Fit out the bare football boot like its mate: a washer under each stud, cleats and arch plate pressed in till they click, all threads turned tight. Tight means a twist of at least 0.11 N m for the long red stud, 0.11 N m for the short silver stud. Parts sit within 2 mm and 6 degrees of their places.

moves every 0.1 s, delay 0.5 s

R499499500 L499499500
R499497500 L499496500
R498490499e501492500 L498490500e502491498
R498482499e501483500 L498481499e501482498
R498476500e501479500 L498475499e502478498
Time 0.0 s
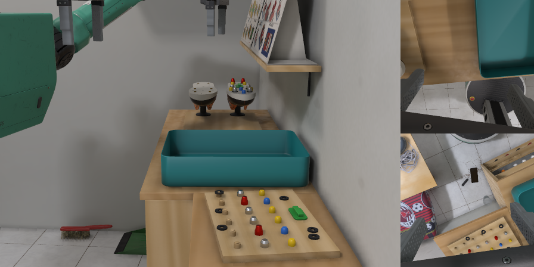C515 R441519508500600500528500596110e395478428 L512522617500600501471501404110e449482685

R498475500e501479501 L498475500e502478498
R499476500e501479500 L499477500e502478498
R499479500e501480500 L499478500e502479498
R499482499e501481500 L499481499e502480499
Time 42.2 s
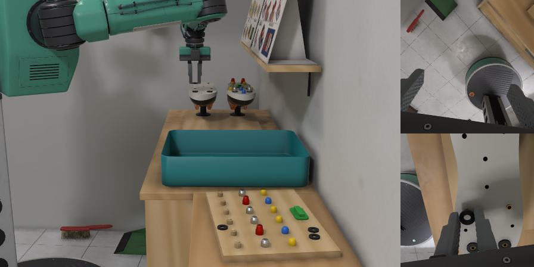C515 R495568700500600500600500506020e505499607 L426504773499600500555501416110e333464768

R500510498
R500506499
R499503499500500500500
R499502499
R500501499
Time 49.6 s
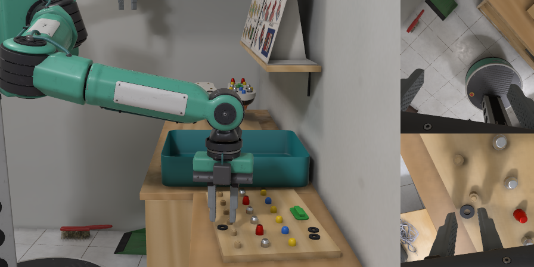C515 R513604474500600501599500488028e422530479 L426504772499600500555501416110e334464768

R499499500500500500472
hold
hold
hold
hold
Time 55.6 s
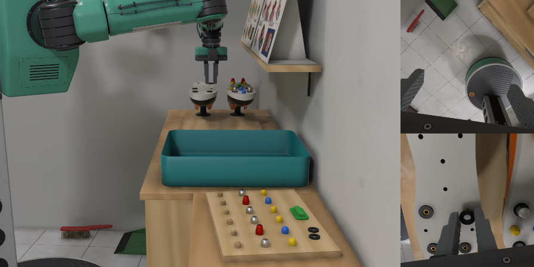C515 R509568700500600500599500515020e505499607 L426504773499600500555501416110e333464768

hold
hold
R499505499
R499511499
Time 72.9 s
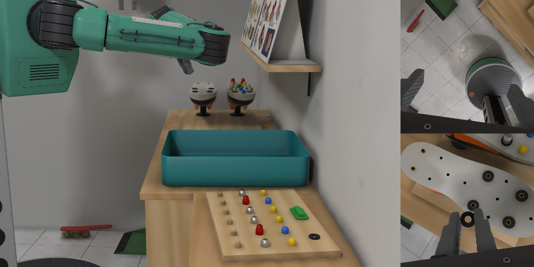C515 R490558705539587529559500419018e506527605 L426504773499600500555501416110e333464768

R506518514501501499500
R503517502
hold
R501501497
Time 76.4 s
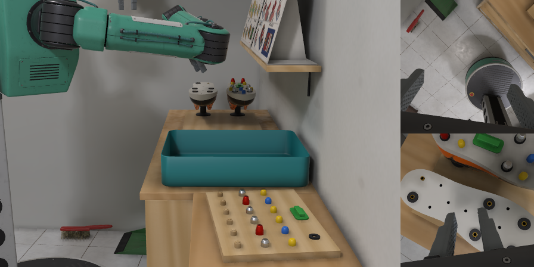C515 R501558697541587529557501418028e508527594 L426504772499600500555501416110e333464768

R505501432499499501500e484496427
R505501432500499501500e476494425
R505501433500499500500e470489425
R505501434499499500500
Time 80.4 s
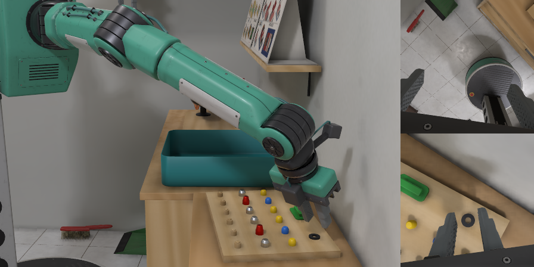C515 R557598465536586535569501427028e464516492 L426504772499600500555501416110e333464768

R499514500
R499509500
hold
hold
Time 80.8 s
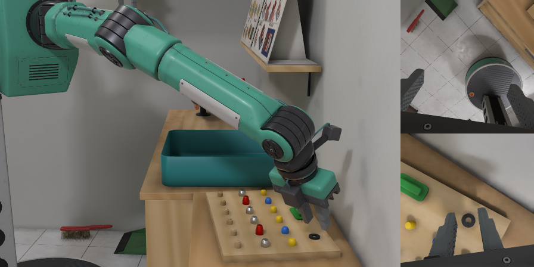C515 R557601465536586535569501427028e466516493 L426504772499600500555501416110e333464768

hold
R498500500499499500472
hold
R499500500500500500500
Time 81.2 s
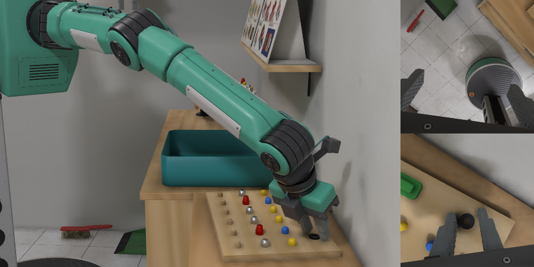C515 R557605465537586535568501427028e471517496 L426504772499600500555501416110e333464768

hold
R499500501
hold
hold
R498487502
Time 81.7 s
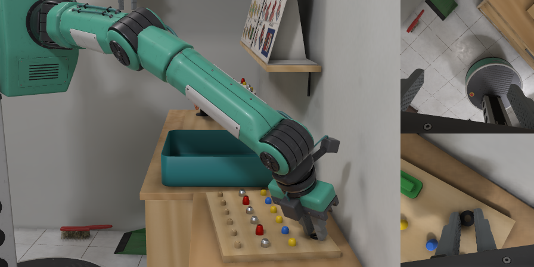C515 R557605465536586535569500428018e471517497 L426504772499600500555501416110e333464768

R497474504
R493466508501501500500e463492477
R490464514500502500500e461489478 Le501498500
R486464521500502499500
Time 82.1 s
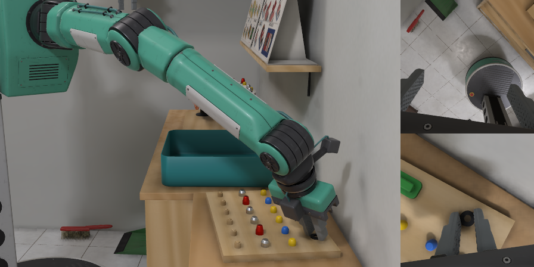C515 R557605465536586535569501427018e471517497 L426504772499600500555501416110e333464768

R481462531500502499500
R476459540500503499500
R473460545500504499500
R471464548501503500500
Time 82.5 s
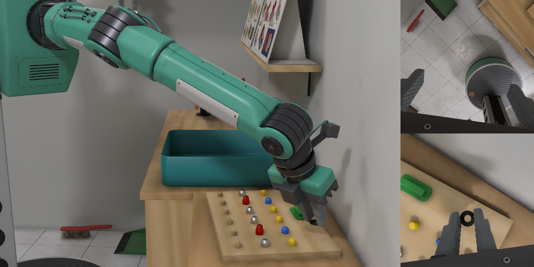C515 R555595467536586535568501427018e455514487 L426504772499600500555501416110e333464768

R472468550502503500500e467481496
R474471551501503500500e471483498
R476474554501503500500e478482500
R477477557501504501500e486480502
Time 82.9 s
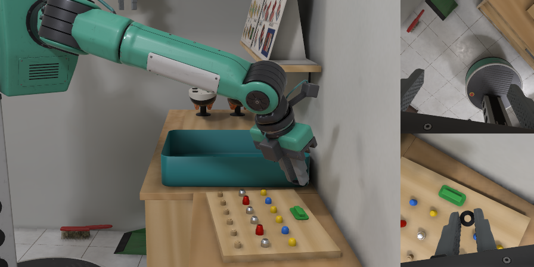C515 R546578481539586532564499424018e433505479 L426504772499600500555501416110e333464768

R480482559501504501500e494483503
R483485561501503500500
R486488562501503500500
R488492562501503500500e517491504
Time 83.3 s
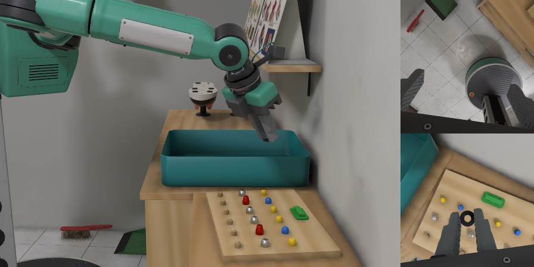C515 R536566500540586530561499421018e422498478 L426504772499600500555501416110e334464768

R490495563501503500500e524497503
R492497563501504500500e533503504
R494499563501504500500e542512505
R495500563501504500500
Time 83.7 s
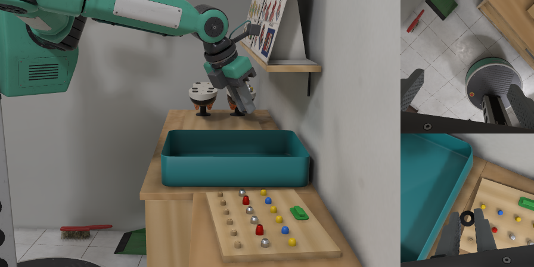C515 R526556529542587527555499417018e419488480 L426504772499600500555501416110e334464768

R495501563501504500500
R495501563501504500500
R495501563500504500500
R494501564500504500500
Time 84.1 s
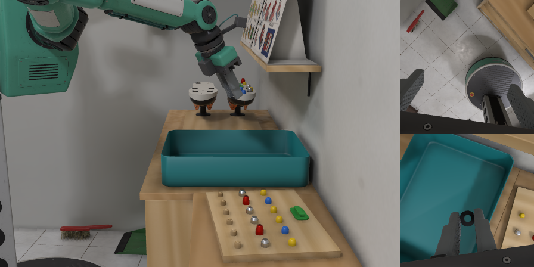C515 R522555557543587525551500414018e434489482 L426504772499600500555501416110e333464768

R494500564501504500500
R495500563501504500500
R494501563500504500500e558544568
R494501564500504500500e551531572
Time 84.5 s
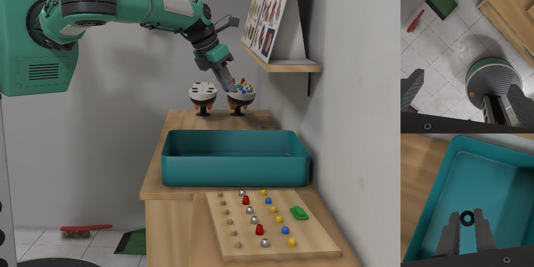C515 R520555582544587523546500411018e453499487 L426504772499600500555501416110e333464768

R494500564500503499500e542524574
R494501563500503500500
R494501563500503500500
R494501563500503500500
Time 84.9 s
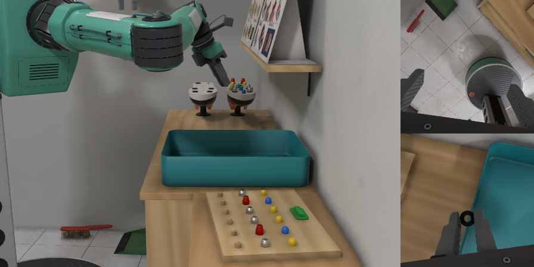C515 R518556613545587520540501408018e488527515 L426504772499600500555501416110e333464768

R494500563501504500500e516496569
R494500562501504499500e512484565
R494500562501503499500e507483563
R494501562501503500500e502481563
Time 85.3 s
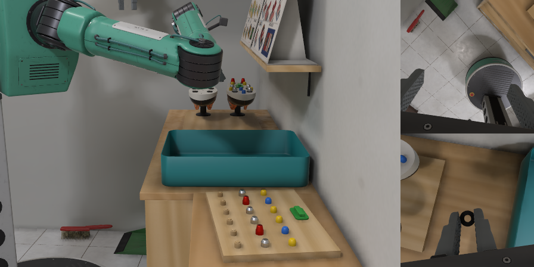C515 R516556642546587517535500406018e504536548 L426504772499600500555501416110e333464768

R495501562501503500500e497485562
R495500562501503500500
R495501562500503500500
R496501562500503500500
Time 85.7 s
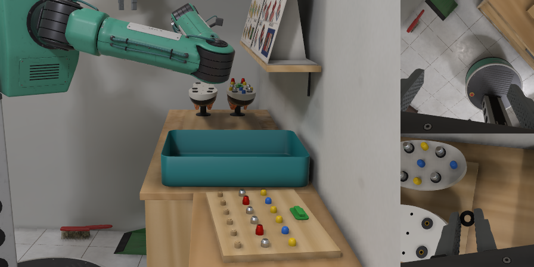C515 R514557670548587514529499404018e509532578 L426504772499600500555501416110e333464768

R496501561501503500500
R496503558501503500500
R497509551501504500500
R498515539502503500500
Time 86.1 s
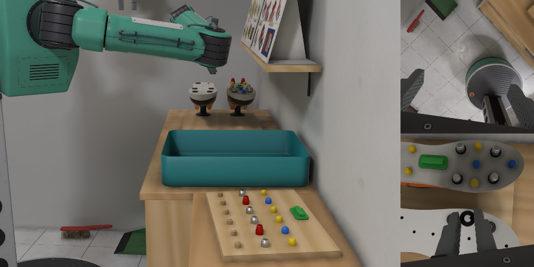C515 R511557699548587511524499403018e505528607 L426504773499600500555501416110e333464768

R499519519501502500500
R501518503501501500500
R502510498
hold
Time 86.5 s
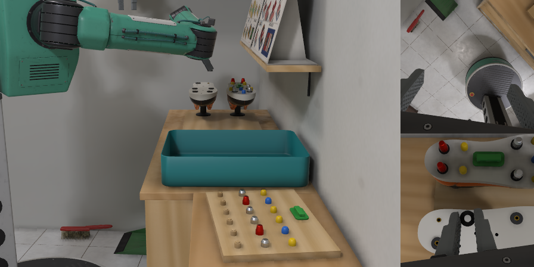C515 R509559726548587508518498402018e493525632 L426504773499600500555501416110e333464768

R500500498500500500500
hold
R499501498
R498506498
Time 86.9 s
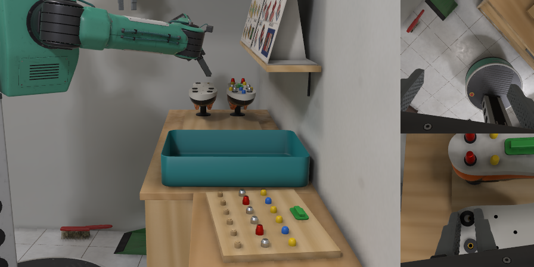C515 R508567734549587507515500401018e489528637 L426504773499600500555501416110e333464768

R498511498
R498510498
R499506498
R500503498
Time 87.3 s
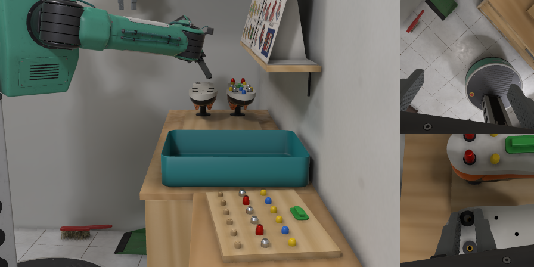C515 R508567734549587507515500401018e489528637 L426504773499600500555501416110e333464768

hold
R500502498
hold
hold
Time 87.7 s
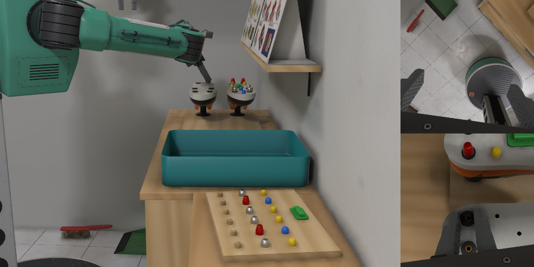C515 R508571734549587507515500401018e489530636 L426504773499600500555501416110e333464768

R501502498
hold
hold
R501501497
hold
R501501498
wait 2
